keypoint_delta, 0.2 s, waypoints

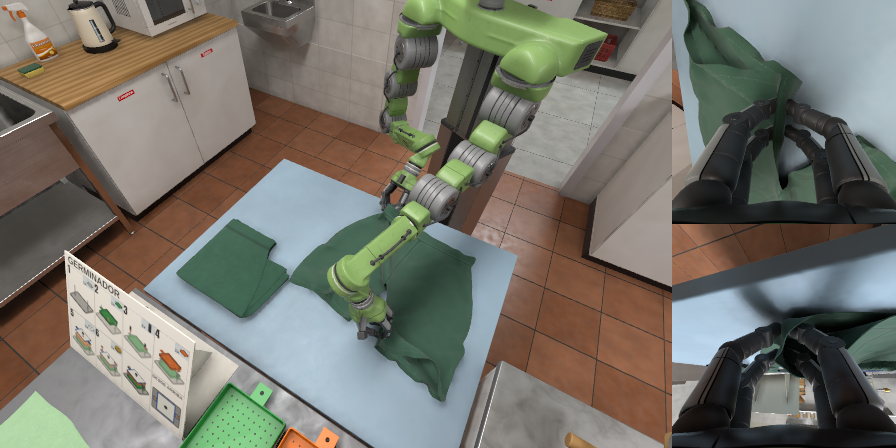R 197 912 826, -47 74 -48, 71 0 -70, 0, tips 18 -8 148, 18 6 148, -18 6 148, -18 -9 148. L 126 891 366, 38 92 -11, -91 39 17, 0, tips 17 6 147, 18 -6 148, -18 -9 149, -18 6 148. Base. Camera 1764, 0 77 64, 100 -1 0

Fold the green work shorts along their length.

R500500500500500500500500500t501533478i500456466m500456466r500544468 L482519499516493494514490490t501470481i500542469m500544468r500457469
